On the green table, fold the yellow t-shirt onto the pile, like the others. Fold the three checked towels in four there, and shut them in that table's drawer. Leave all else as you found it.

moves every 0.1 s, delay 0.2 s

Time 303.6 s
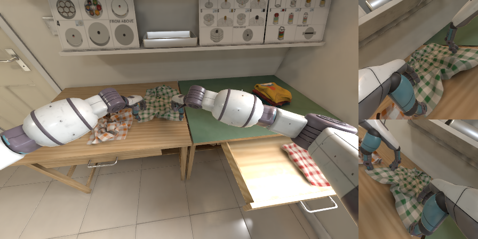C546 R498628390494599513456486589068t522513654i530601655m506602655e619582310 L440629388503599514484514402062t521485653i530402655m506402655e357577268 E491546

R499504500495500497500t500503500i500495500m500496500 L501504501495500501500t500496500
Ri500498500m500499500 L500503500497500501500t500496500i500503500m500502500
Rt500507499i500496499m500497499 Lt500499500i500501500m500500499
Rt500501500i500499500m500499500 Lt500499500i500499500
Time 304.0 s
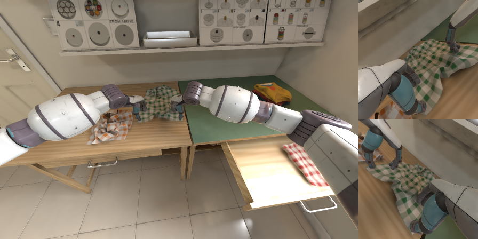C546 R498630390498600505456495590056t522519654i530596655m506596655e616581313 L440631388501600505484505401055t521480653i530405655m506405655e358574272 E491546

Li500499500m500499500
Rt500498500 Li500499500
Ri500501500
R500502500 L500502500
R500504500 L500503500
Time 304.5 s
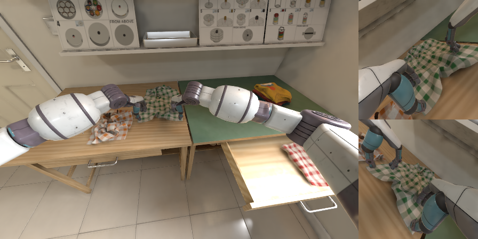C546 R498630390498600505456495590053t522521654i529594655m506595655e615581313 L440631388501600505484505401054t522479653i530405655m506405654e359574272 E491546

R500505500 L500504500
R500505500 L500505500
hold
R500505501t500502500i500498500m500498500 Lt500499500i500502500m500502500
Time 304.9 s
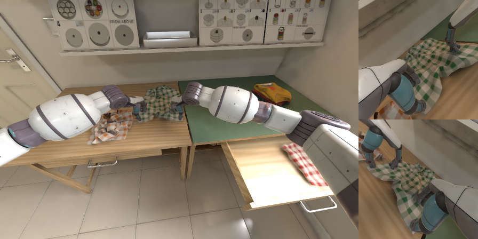C546 R498631390498600505456495590054t522521653i530595655m506595655e615581313 L440632388501600505484505401053t521479653i530405655m506405655e359575272 E491546

Rt500502500m500499500 L500505501t500497500i500503500m500501500
Rt500507499i500496499m500497499 L500506502500500500500t501490499i500507499m500503499
R499505502t500503500i500498500m500497500 Lt501484498i500510499m500505499
Rm500499500 L499505502t502483497i500510498m500506498
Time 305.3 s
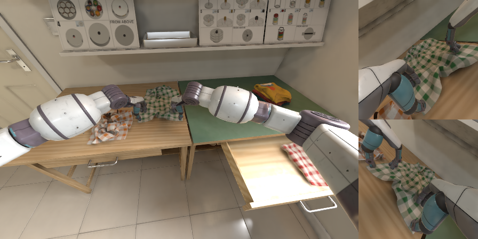C546 R498631390498600504456496590052t521522653i529593655m506594655e615581314 L440632388501600505484505401051t521478653i530407655m506406655e359575273 E491546

Rt501507500i500496500m500498500 L499504502t501486498i500508499m500506500
Rt500502500i500498500 Lt500494500m500505500
Rt500504500i500497500m500498500 L500503501t500501501i500500501
R500504501t501509499i500494499m500495499 L500504501
